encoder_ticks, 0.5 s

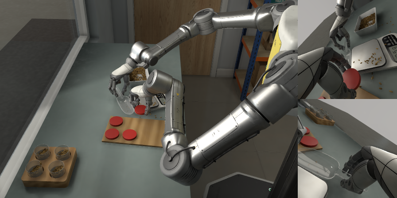R joints 64 37 -80 78 71 -26 17, 754 -47 33, 0 20 -98, 72 68 14, 15, tips 16 35 134, 26 66 135, 8 66 135, -11 47 60. L joints 36 31 -53 115 19 -79 46, 596 53 64, 4 2 -100, -91 42 -3, 55, tips 13 -14 134, 26 -85 136, 7 -85 136, -11 -44 67. Torso joints 725. Base. Camera 210 951 863, 29 -74 -61, -93 -36 0
2780,2464,1138,2935,2856,1751,2247,15,16,35,134,26,66,135,8,66,135,-11,47,60,2453,2396,1441,3359,2267,1153,2567,55,13,-14,134,26,-85,136,7,-85,136,-11,-44,67,725,0,0,2048

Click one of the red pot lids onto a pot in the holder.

2780,2464,1138,2934,2857,1752,2245,0,10,58,126,24,54,130,6,57,131,-11,46,61,2483,2273,1360,3300,2156,1104,2624,40,12,-17,134,26,-83,136,7,-84,135,-11,-44,68,726,0,0,2048
